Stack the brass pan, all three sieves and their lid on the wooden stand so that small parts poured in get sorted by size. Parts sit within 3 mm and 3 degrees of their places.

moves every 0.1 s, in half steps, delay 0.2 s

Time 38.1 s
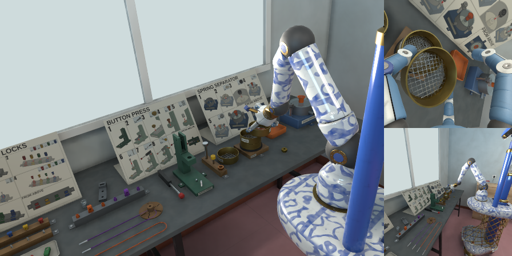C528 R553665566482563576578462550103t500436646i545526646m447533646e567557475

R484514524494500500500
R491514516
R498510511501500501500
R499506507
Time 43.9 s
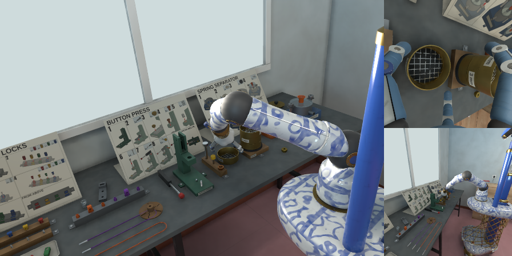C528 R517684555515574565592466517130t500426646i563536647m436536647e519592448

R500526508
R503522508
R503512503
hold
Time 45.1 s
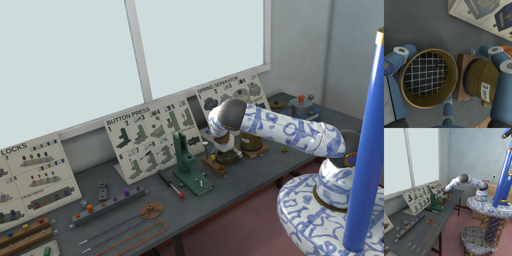C528 R517694559515574565593466517111t500435647i553530648m444533647e517599453

R503486497t500535496i470483486m539466486
R507470495t500533494i493496495m523463491
R513458488t500525497i512507503m509463495
R519450482t501517499i524514509m499469499
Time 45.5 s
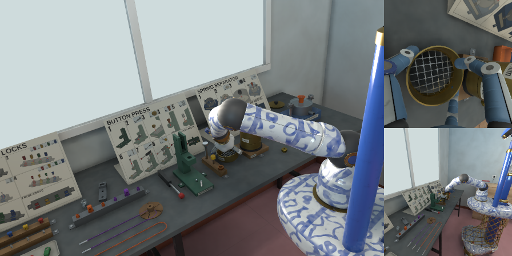C528 R517692559515574565593466517073t500440648i515509641m461541647e518598453

R520454483500498500500t501512500i524514507m500474500
R515466486t501510500i518510503m504481500
R508480494t501508500i512507500m508485500
Rt500507501i508505500m508488501
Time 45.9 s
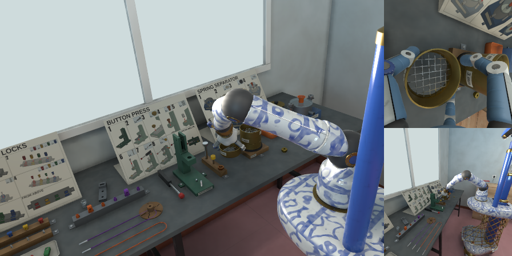C528 R521683555514574565593466518090t500440646i531518646m447536646e521589449

Rt500506501i507504500m508489501
Ri505503500m508490500
R501498499t500506500i504502500m507492501
R504484493500496500500i503502500
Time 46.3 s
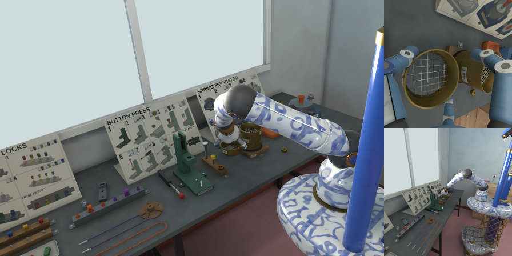C528 R522680555514574565592466518103t500438647i544526647m444535646e522587448

R506468484500490500500
R515446471500486500500i502501500
R526430462500480500500t500505501
R537422477500474500500m507493501
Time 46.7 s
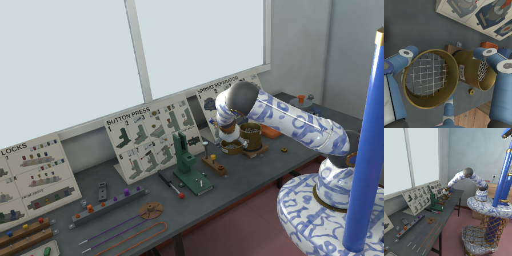C528 R523676552511574566591466522106t500438646i548528647m444535646e527579445

R545426500497470500500
R549446523497466500500t500506500
R552466535500466500500
R546480536500468500500
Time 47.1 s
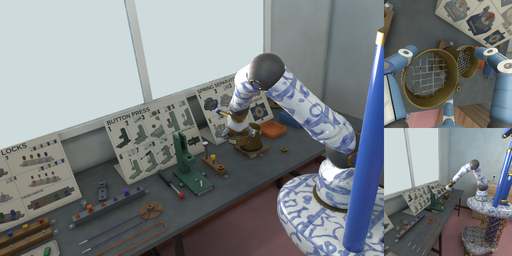C528 R530661548500575567586466538106t500437647i548528647m445535646e542563445

R542488532499472501500
R539492529499474501500
R534494525500476500500
R531496525500478500500
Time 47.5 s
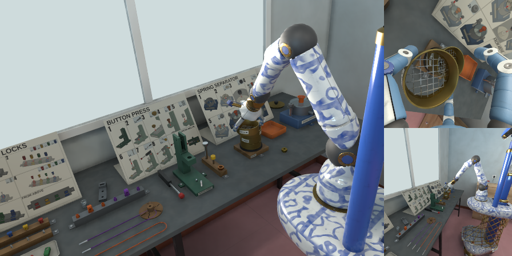C528 R540656556484575565575466557106t500438646i549528647m445535646e565552460

R530498524499480501500
R533500524499480501500
R533502524499478501500
R533506526499478501500
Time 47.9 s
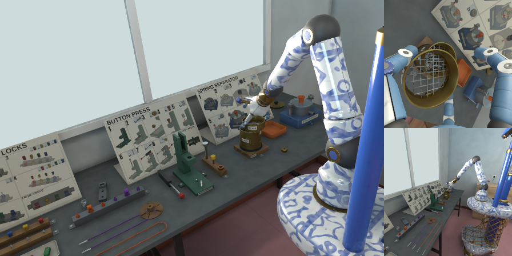C528 R547656562472575561562466571106t500438646i549528647m445535646e589551472

R536508529499476501500
R540508533499472501500e666566554
R542502534500472503500e670584547
R536496529502480504500
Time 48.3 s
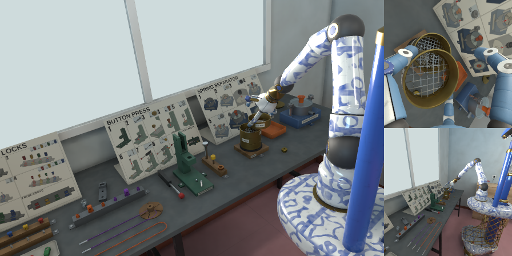C528 R553657567464575555550466579106t500438646i549528647m445535646e606555479

R518500513500488503500
R506502505
hold
hold
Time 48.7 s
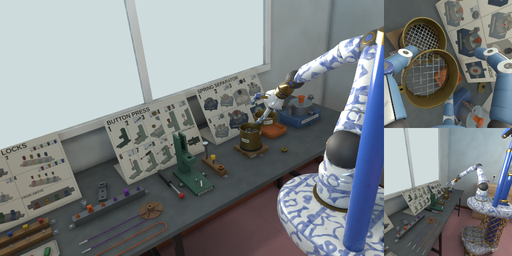C528 R560657572455575549538466586106t500438646i549528647m445535646e633570487

hold
R482500500499498499500
R460502499496498496500
R442508496493500493500
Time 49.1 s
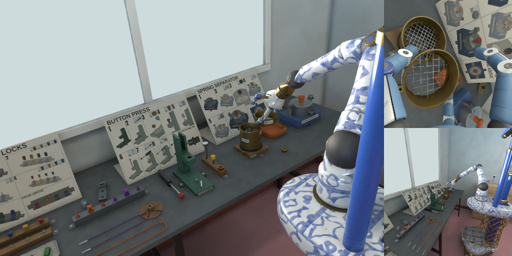C528 R559658572455575548537467587106t500438646i549528647m445535646e632570487

R434510492493500493500
R442512496493500496500
R456514504
R474514509499500499500
